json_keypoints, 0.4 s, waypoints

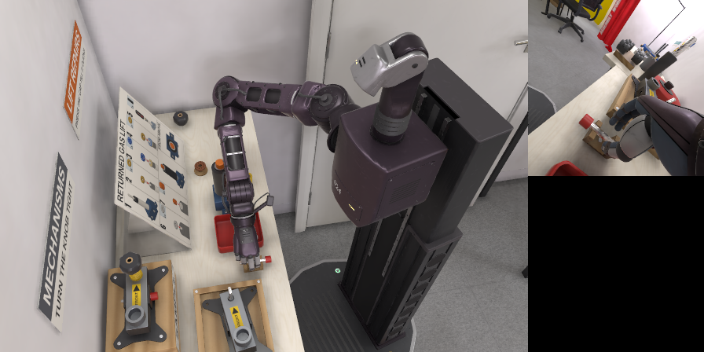R 316 -90 45, 0 0 -100, 26 97 0, 25, tips 13 21 104, 20 58 105, 5 58 105, -9 34 56, -18 33 50. Base. Camera 541 494 1190, -25 -57 -78, -91 42 -1
{"arm": {"points": [316.1, -90.6, 165.4, 309.7, -111.8, 45.3, 321.4, -68.4, 45.4], "thumb": [12.9, 20.6, 104.4], "index": [20.1, 58.5, 104.8], "middle": [5.3, 57.8, 105.5], "ring": [-8.7, 34.0, 55.6], "little": [-17.9, 32.8, 50.2]}, "base": [0.0, 0.0, 0.000]}

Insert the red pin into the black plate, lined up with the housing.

{"arm": {"points": [316.5, -89.8, 150.6, 310.3, -110.9, 30.5, 321.9, -67.8, 30.7], "thumb": [13.0, 21.2, 104.3], "index": [20.3, 59.3, 105.5], "middle": [5.4, 57.8, 105.5], "ring": [-8.8, 34.2, 55.6], "little": [-17.5, 32.7, 49.5]}, "base": [-0.1, -0.1, 0.000]}
